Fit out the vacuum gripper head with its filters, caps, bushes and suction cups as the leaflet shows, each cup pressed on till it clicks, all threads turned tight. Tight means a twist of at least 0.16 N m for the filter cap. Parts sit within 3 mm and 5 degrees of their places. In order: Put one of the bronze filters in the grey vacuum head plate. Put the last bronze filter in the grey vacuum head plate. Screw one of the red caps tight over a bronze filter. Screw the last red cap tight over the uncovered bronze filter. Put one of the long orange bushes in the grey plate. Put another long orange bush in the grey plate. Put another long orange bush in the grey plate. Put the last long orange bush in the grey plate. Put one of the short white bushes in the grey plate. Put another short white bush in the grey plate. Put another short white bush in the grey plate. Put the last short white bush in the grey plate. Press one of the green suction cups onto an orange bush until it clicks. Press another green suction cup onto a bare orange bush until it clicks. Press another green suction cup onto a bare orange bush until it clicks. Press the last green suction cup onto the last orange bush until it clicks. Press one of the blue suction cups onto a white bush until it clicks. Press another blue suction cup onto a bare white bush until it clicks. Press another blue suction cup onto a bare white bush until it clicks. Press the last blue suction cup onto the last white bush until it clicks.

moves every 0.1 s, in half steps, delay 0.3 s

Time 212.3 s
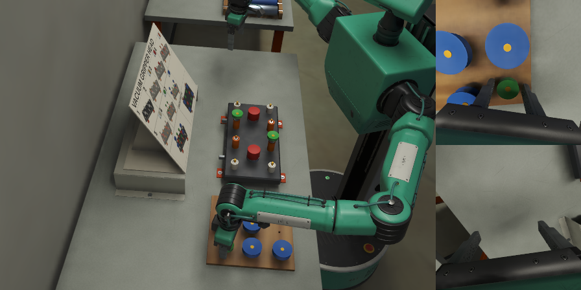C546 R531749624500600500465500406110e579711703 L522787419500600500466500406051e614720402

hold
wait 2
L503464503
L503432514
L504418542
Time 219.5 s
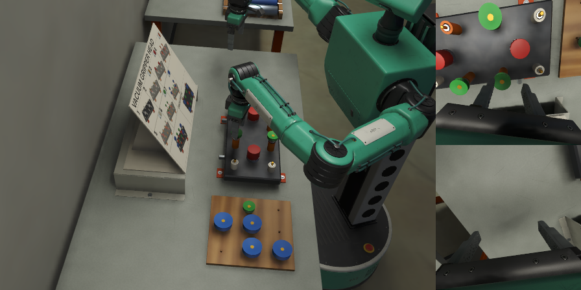C546 R531749625500600500465500406110e579711703 L531757507500600500462500407054e582705428

L521534394500514500500
L521532394500514500500
L519534394498516499500e569520454
L519536394498516499500e567514461
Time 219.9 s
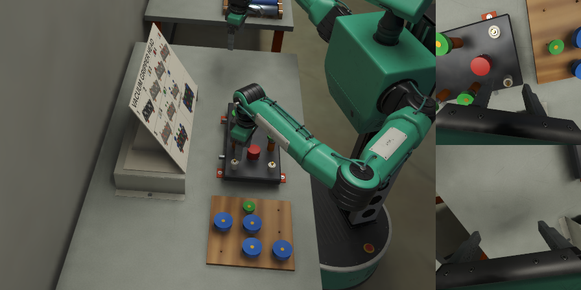C546 R531749624500600500465500406110e579711703 L534762485500600501453500412054e596708414

L518540407500514500500
L514542433500510500500
L509538461
L502520485498502500500
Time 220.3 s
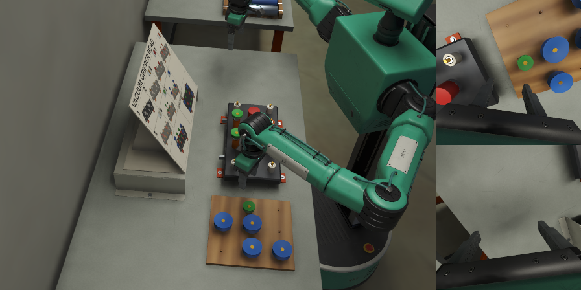C546 R531749624500600500465500406110e579711703 L538770461500600500442500419054e614714403

L501504498
hold
hold
hold
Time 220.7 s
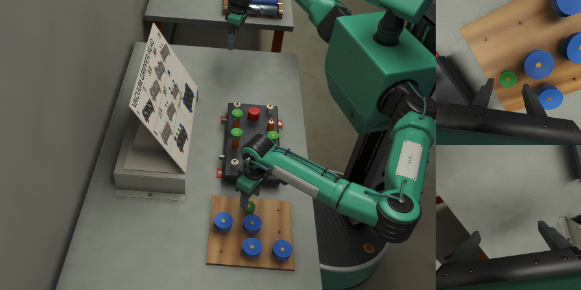C546 R531749624500600500465500406110e579711703 L540776453500600500439500421054e617716401

L502510500
L500524500
L502538501
L502544501
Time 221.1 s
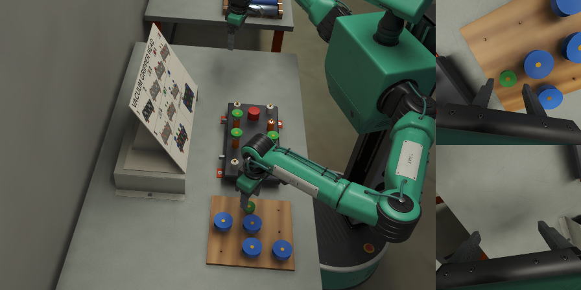C546 R531749624500600500465500406110e579711703 L540776453500600500439500421054e617716401

L502540500
L502530500
L502514500
hold
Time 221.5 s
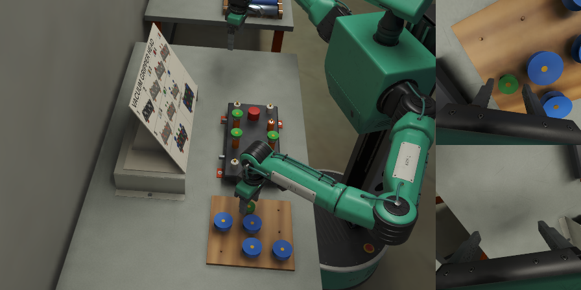C546 R531749624500600500465500406110e579711703 L540784454500600500439500421054e616719401

L502498500
L502498500500500500474
hold
hold
hold
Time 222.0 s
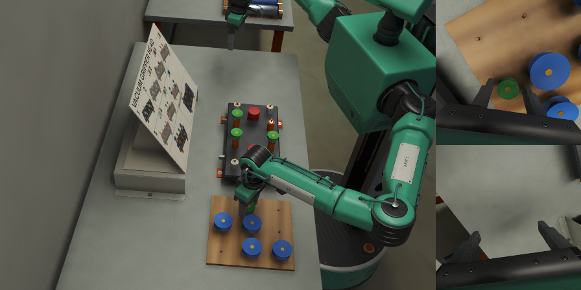C546 R531749624500600500465500406110e579711703 L540787454500600500439500421054e616721401

hold
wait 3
L502464500
L503430503e500470500
L508406517e495460503
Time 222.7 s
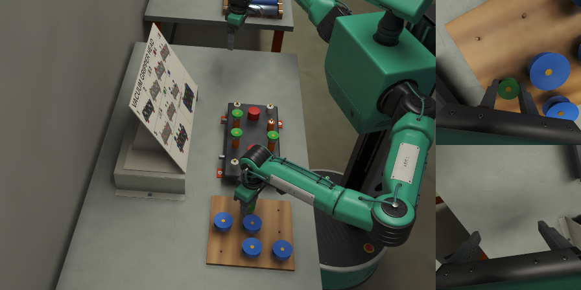C546 R531749624500600500465500406110e579711703 L540787454500600500439500421036e616721401

L513404536e487460507
L519420561e478468512
L522440583e464474519
L526460599e453478526
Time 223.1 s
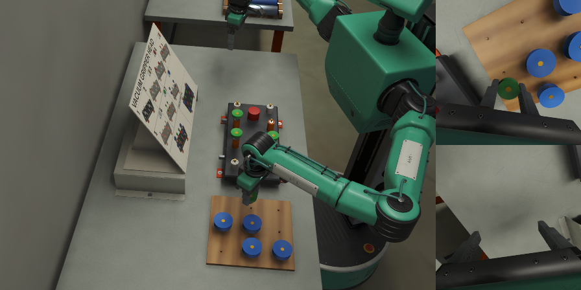C546 R531749624500600500465500406110e579711703 L540773456500600500439499421036e616716401

L528472604e449478529
L530478604
L530478604
L530480606
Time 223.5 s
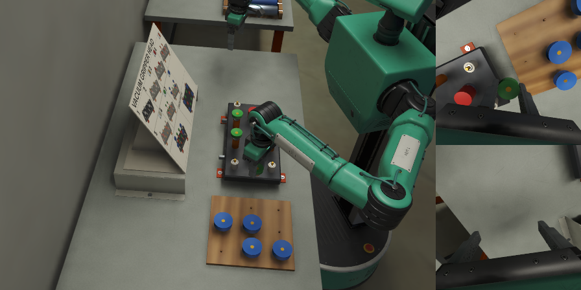C546 R531749624500600500465500406110e579711703 L545762473500600499439499421036e610710405

L530480606
L530480606e436474557
L530478604
L530478604
